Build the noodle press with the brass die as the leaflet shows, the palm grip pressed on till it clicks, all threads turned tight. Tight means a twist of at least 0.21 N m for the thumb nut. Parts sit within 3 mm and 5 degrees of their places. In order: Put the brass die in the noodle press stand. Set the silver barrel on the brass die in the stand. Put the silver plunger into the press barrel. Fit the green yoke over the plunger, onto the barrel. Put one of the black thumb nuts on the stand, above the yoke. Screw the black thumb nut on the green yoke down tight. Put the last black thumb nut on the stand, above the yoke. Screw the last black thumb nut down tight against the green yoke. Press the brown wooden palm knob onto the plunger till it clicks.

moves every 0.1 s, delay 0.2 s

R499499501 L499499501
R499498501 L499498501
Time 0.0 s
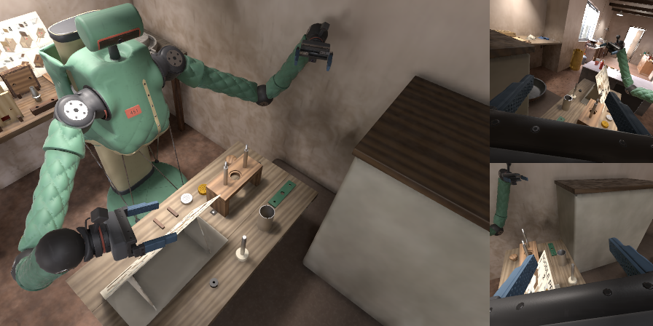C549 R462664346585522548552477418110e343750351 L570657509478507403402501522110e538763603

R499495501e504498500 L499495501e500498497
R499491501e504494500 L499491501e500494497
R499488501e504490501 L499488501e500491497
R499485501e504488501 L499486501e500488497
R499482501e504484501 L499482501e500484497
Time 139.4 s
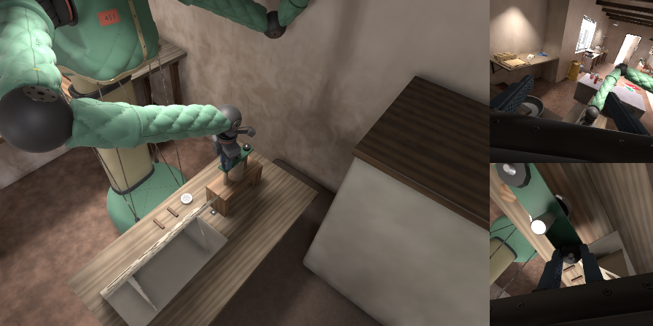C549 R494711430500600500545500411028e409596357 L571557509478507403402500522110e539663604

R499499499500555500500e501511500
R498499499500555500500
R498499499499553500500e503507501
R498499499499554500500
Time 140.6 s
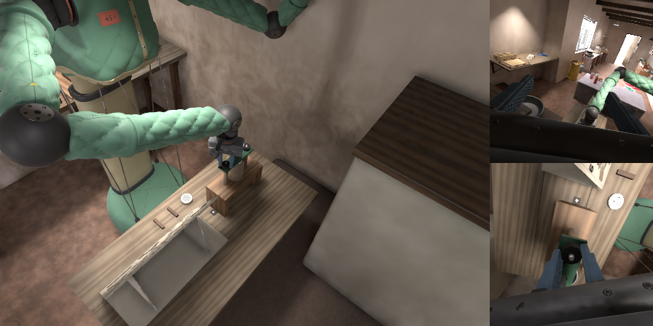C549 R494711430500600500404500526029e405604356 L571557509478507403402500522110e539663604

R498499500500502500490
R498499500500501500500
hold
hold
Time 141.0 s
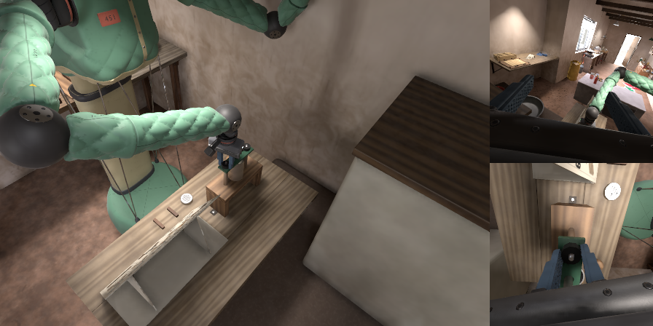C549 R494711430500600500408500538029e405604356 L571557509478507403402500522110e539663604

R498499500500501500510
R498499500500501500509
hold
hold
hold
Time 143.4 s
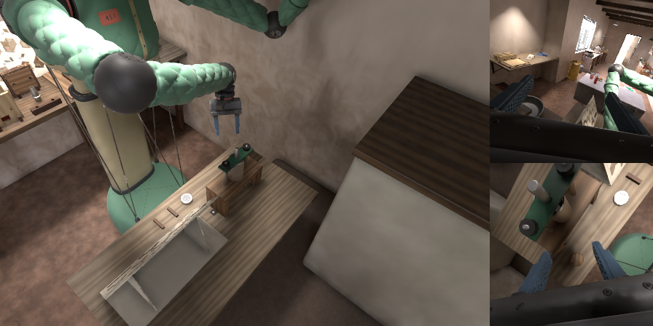C549 R494708466510593466401506487066e442592382 L571557509478507403402500522110e539663604

R498548527492488499500e512577522
R498548527492488499504e512568528
R499547527492489499500
R499546527492489498500
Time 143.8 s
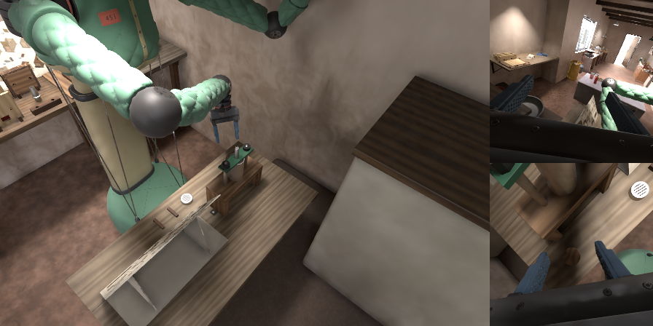C549 R494729477517589458405504469074e451619392 L571557509478507403402500522110e539663603

R501543521493490498500
R502538513495492499500e506532524
R503526502497496500500e493534506
R502518496499498500503
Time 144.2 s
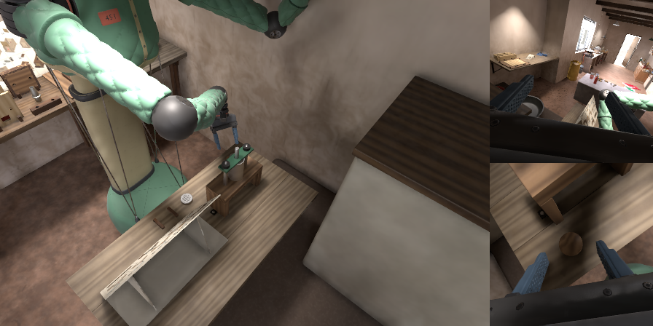C549 R495748487525584451411501455074e458636407 L571557510478507403402500522110e539663603

R501507494
hold
hold
hold
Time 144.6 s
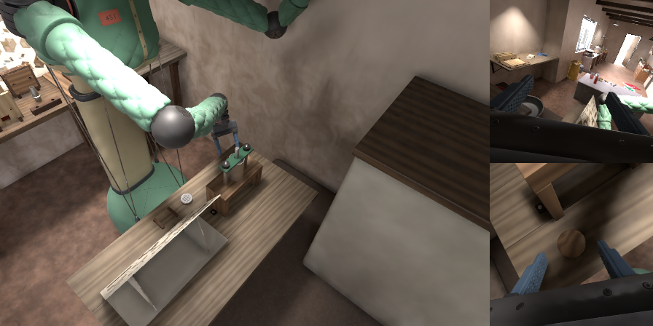C549 R496755486526583451412500453077e456645408 L571557509478507403402500522110e539662603

hold
hold
hold
hold
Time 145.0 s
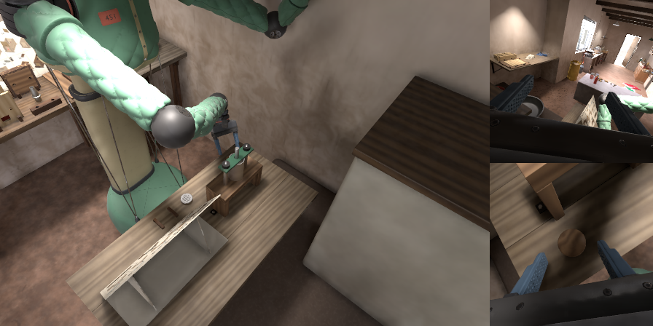C549 R497755486526583451412500453077e456645408 L571557510478507403402500522110e539663603

hold
R500505497
R502511495
R503516492
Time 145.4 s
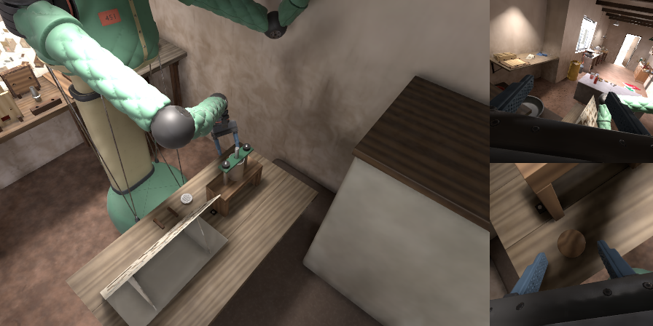C549 R496755486526583451412500453077e456645408 L571557509478507403402500522110e539663603

R503517491501500500500
R503517491
R503513492
R503509494
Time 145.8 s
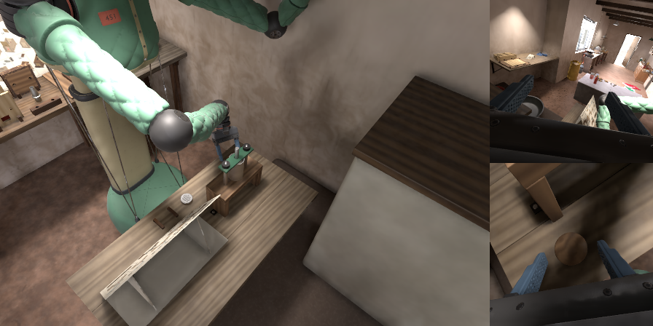C549 R498762482526583451412500453077e454648407 L571557509478507403402500522110e539663603

R502507495
R500504498
hold
hold
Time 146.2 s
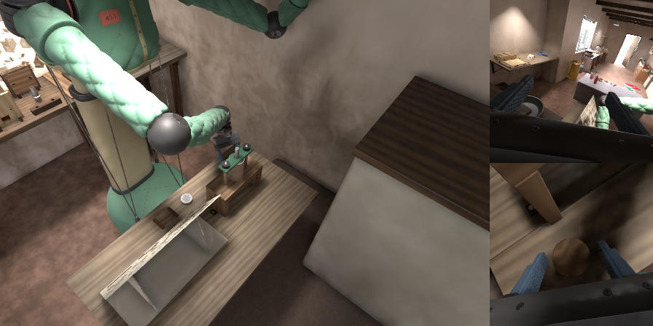C549 R500766480526583451412500453077e453650407 L571557509478507403402500522110e539663603

hold
R499498499500500500460
R499498499500500500460
R499498500500500500460
R498499500500500500460
R498499500500500500490e503499504
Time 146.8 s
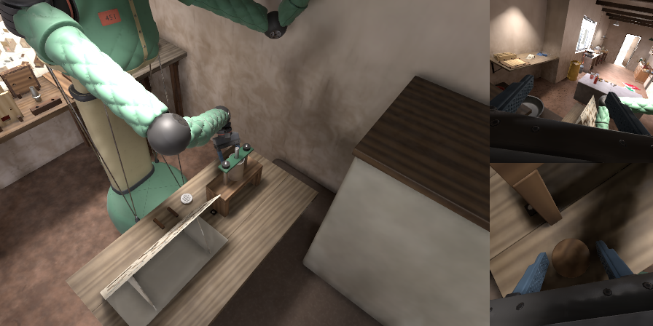C549 R500766480526583451412500453062e452651407 L571557509478507403402500522110e539663603

R499499500500500500490
R499494500500500500490
R499485499
R498473495500498499500
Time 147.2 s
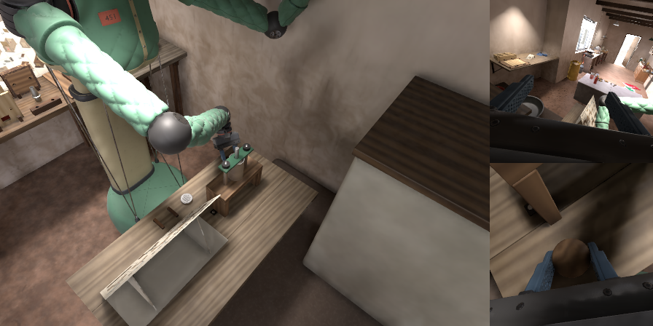C549 R500766480526583451412500453050e453650407 L571557509478507403402500522110e539663603

R497461489500494499500e500471484
R495454484500490500500e498460477
R495448480500487500500e496451474
R494448478499486500500e492450472
